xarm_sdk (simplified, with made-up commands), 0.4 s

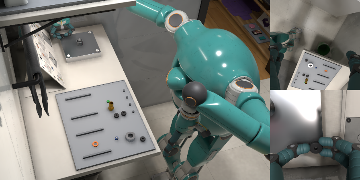R 458 -664 35, -1 0 -100, 99 -14 -1, 15, tips 0 -17 129, 12 14 131, -12 15 131. L 339 320 319, -1 0 -100, 96 26 -1, 126, tips 0 75 145, 12 -74 147, -12 -74 147. Base. Camera 849 885 1350, -33 -59 -74, -90 42 6
right.set_servo_cartesian([457.7, -664.2, 34.8, -179.6, 0.3, 81.7])
right.set_gripper_position(98)
right.move_thumb(0.0, -17.0, 129.2)
right.move_index(11.5, 14.5, 130.7)
right.move_middle(-11.5, 14.8, 130.7)
left.set_servo_cartesian([339.4, 319.9, 319.3, -179.4, -0.4, 105.3])
left.set_gripper_position(850)
left.move_thumb(0.0, 75.1, 145.4)
left.move_index(11.5, -74.0, 146.6)
left.move_middle(-11.5, -74.0, 146.6)
base.move(0.0, 0.0, 0.0)

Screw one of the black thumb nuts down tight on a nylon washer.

right.set_servo_cartesian([457.3, -665.1, 34.2, -179.6, 0.4, 98.0])
right.set_gripper_position(156)
right.move_thumb(0.0, -21.1, 129.1)
right.move_index(11.5, 18.6, 130.7)
right.move_middle(-11.5, 18.9, 130.6)
left.set_servo_cartesian([339.2, 319.8, 319.4, -179.4, -0.4, 105.3])
base.move(-0.2, -0.2, 0.0)
